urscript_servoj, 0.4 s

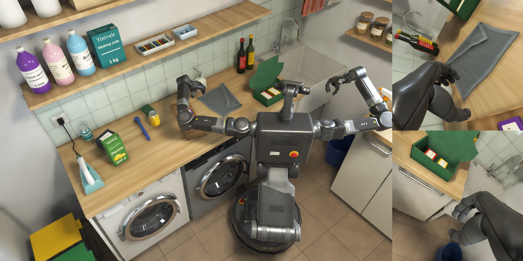R joints 82 79 -47 110 101 -83 -2, 411 -342 204, 1 0 -100, 81 58 1, 25, tips 15 27 125, 24 67 125, 6 67 125, -10 40 66, -22 39 60. L joints 114 87 -97 82 117 -72 -68, 448 528 136, 25 13 -96, -56 83 -3, 66, tips 15 -6 125, 21 -87 125, 4 -88 126, -13 -88 122, -28 -90 109. Torso joints 265. Base. Camera -1114 263 1401, 69 13 -72, 12 -99 -8
servoj([1.4360, 1.3735, -0.8153, 1.9245, 1.7641, -1.4567, -0.0304]) # right
rq_move(189) # right
set_thumb([0.015, 0.027, 0.125]) # right
set_index([0.024, 0.067, 0.125]) # right
set_middle([0.006, 0.067, 0.125]) # right
set_ring([-0.010, 0.040, 0.066]) # right
set_little([-0.022, 0.039, 0.060]) # right
servoj([1.9878, 1.5258, -1.6853, 1.4356, 2.0384, -1.2576, -1.1818]) # left
rq_move(80) # left
set_thumb([0.015, -0.006, 0.125]) # left
set_index([0.021, -0.087, 0.125]) # left
set_middle([0.004, -0.088, 0.126]) # left
set_ring([-0.013, -0.088, 0.122]) # left
set_little([-0.028, -0.090, 0.109]) # left
set_torso([0.265])
set_base([0.000, 0.000, 0.0000])

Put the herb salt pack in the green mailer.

servoj([1.4155, 1.3696, -0.7926, 1.9244, 1.7596, -1.4619, -0.0296]) # right
rq_move(188) # right
servoj([2.0389, 1.3974, -1.8080, 0.9263, 2.2013, -1.4457, -1.7158]) # left
set_ring([-0.013, -0.087, 0.122]) # left
set_little([-0.028, -0.089, 0.109]) # left
set_base([0.000, 0.000, 0.0004])
